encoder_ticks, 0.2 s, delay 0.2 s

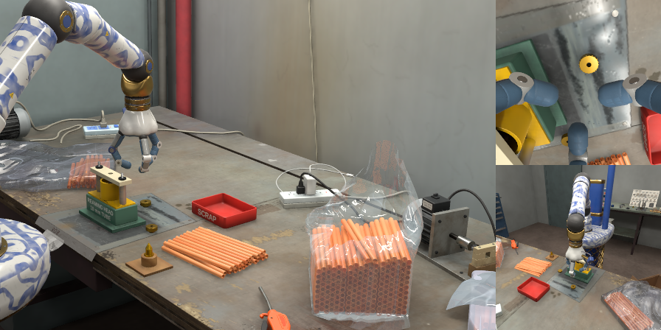R joints -24 46 0 75 0 58 69, 576 230 99, 0 0 -100, 70 -72 0, 37, tips 0 -27 133, 23 13 132, -23 13 133. Torso joints 481. Base. Camera -387 -1312 718, 61 72 -32, 77 -64 2
1772,2574,2042,2903,2053,2712,2837,37,0,-27,133,23,13,132,-23,13,133,481,0,0,2048

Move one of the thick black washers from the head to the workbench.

1748,2433,2092,3058,2021,2706,2774,37,0,-26,133,23,13,132,-23,13,133,480,0,0,2048
